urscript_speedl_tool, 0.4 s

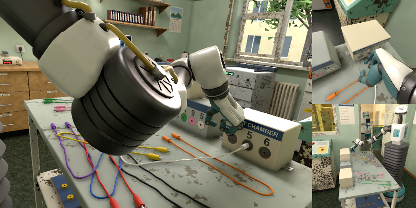R 203 231 588, -13 90 42, 96 22 -16, 11, tips 17 29 106, 17 66 108, 6 43 74, -10 40 66, -21 39 60. Base. Camera 1109, 2 27 96, 100 -8 0

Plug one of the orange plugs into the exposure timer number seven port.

speedl(in_tool([0.045, -0.094, 0.054, 0.29, -0.13, -1.27]), a=5)
rq_move(226)
set_thumb([0.000, 0.000, 0.000])
set_index([0.000, 0.000, 0.000])
set_middle([0.000, 0.000, 0.000])
set_ring([0.000, 0.000, 0.000])
set_little([0.000, 0.000, 0.000])
set_base([0.000, 0.000, 0.000])
